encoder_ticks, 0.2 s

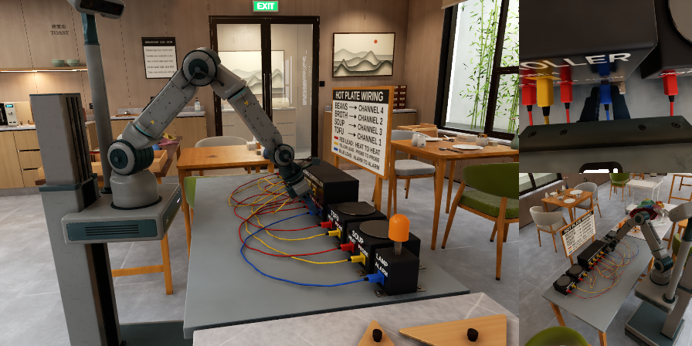R joints 21 41 17 108 -25 5 8, 654 -44 45, 49 8 -87, 12 -99 -2, 17. Torso joints 493. Base. Camera 434 -1094 441, 4 97 -24, 100 -5 -3
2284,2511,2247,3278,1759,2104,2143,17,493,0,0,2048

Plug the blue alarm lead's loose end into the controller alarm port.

2279,2523,2248,3255,1760,2111,2143,0,493,0,0,2048
